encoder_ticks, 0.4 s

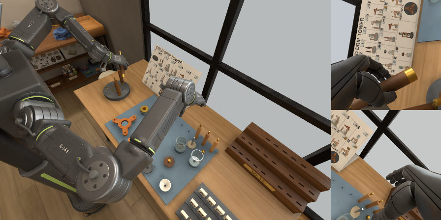R joints 132 80 -119 98 -93 66 -162, 519 -443 334, 0 0 -100, 100 0 0, 81, tips 13 -10 103, 18 89 104, 3 90 105, -11 90 102, -24 88 86. L joints 116 30 -125 120 50 -65 65, 523 107 220, 23 40 -89, -87 50 0, 20, tips 12 -23 104, 20 -55 106, 5 -55 105, -9 -35 47, -18 -35 43. Torso joints 752. Base. Camera 169 -658 820, 44 44 -78, 74 -67 3
3547,2959,691,3160,994,2793,205,81,13,-10,103,18,89,104,3,90,105,-11,90,102,-24,88,86,3367,2392,625,3408,2614,1314,2786,20,12,-23,104,20,-55,106,5,-55,105,-9,-35,47,-18,-35,43,752,0,0,2048

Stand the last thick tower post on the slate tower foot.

3548,2958,691,3159,994,2795,205,81,13,-10,103,18,89,104,3,90,105,-11,90,102,-24,88,86,3412,2539,606,3524,2495,1349,2578,5,14,-38,100,18,-46,103,5,-49,102,-9,-35,47,-18,-34,43,751,0,0,2048
